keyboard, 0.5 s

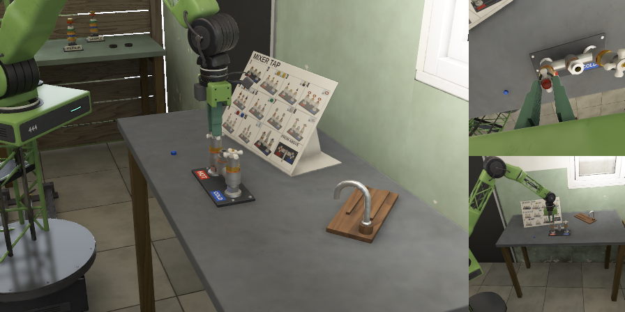R -46 505 1287, 0 100 0, 35 0 -94, 21. Base. Camera 616, 0 40 92, 100 0 0

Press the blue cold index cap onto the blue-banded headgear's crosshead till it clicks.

> a6 r24 w7 z4
